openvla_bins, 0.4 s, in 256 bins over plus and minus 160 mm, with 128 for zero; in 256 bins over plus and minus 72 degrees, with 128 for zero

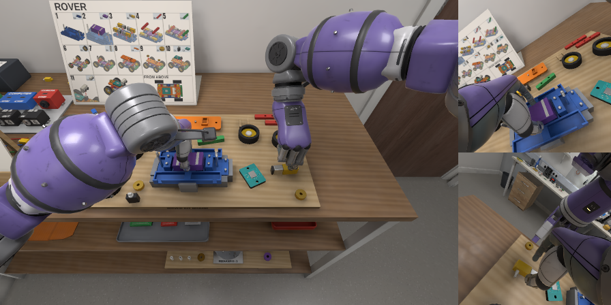R 141 13 498, 0 64 77, 9 77 -63, 17, tips 15 24 124, 15 69 126, 6 44 74, -10 40 66. L -95 15 484, 4 69 73, 7 72 -69, 19, tips 14 -25 124, 16 -74 125, 6 -45 63, -10 -43 56. Base. Head 0 50. Camera 1254, 0 -64 -77

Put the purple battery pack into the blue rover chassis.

128 128 128 128 128 128 47 128 128 128 128 128 128 128 128 128 128 128 128 130 133 131 131 126 129 9 129 127 127 128 128 128 128 128 128 128 128 128 128 128 128 128 128
